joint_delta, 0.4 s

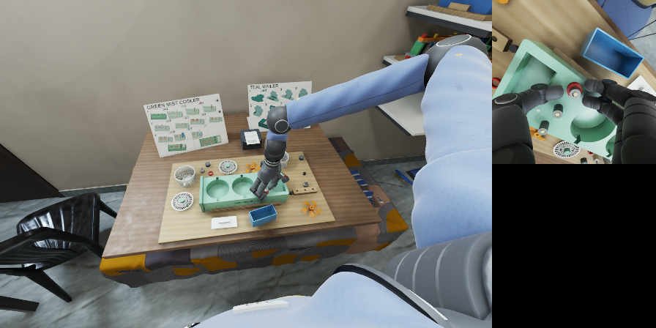R joints 99 51 -122 125 -63 -6 45, 571 -262 893, -4 8 -100, -41 91 9, 30, tips 0 -28 159, 15 25 160, -15 25 160. Torso joints 782. Base. Head -18 47. Camera 132 -31 1598, 65 -20 -73, -30 -95 0

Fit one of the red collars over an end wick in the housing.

R504502502503496504501505t500497500i500502500m500502500 B500500500
